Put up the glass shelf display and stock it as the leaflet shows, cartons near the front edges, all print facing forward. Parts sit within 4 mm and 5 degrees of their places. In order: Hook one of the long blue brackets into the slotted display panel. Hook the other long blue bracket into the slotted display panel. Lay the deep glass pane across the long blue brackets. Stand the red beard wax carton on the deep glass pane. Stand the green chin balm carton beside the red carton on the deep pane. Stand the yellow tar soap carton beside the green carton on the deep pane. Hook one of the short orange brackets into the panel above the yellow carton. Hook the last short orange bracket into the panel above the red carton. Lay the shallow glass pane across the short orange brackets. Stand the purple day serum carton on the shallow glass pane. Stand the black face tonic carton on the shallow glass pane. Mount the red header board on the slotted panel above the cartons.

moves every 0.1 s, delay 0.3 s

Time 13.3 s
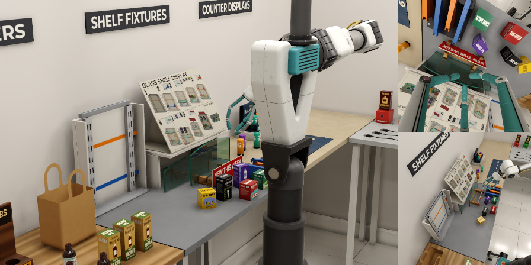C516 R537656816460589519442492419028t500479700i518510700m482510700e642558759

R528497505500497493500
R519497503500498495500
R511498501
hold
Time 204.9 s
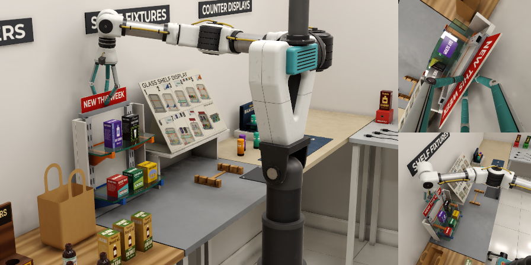C516 R412617769488599507416487553000t500492699i504504699m496504698e510559745

Rt500499500i501500500m499500500
R501500498t500498500i502500499m498500499
Rt500498500i502501500m498501500
Rt500492500i509505500m491504500
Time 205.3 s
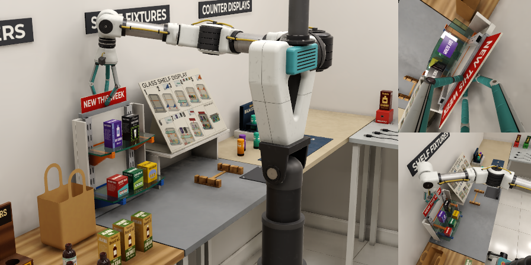C516 R412617769489599507416487553004t500490699i506505700m494505699e510559745

Ri508504500
Rt500496500
Ri502500500
hold
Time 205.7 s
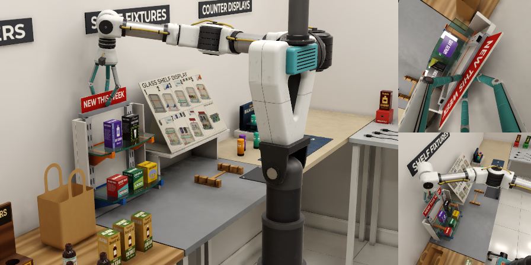C516 R412617769489599507416487553019t500483699i513509699m487508699e510559746

hold
hold
hold
R500493498
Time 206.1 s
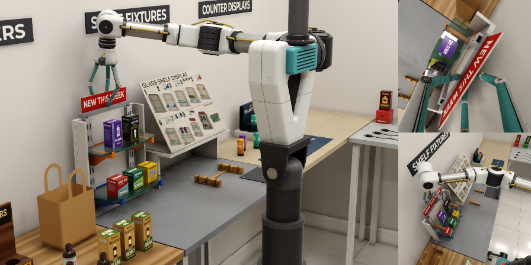C516 R412617769489599507416487553022t500482699i515509699m485509699e510559746

R500487498
R500477498502500502500
R501470497503500503500
R502464498504500505500e510484510
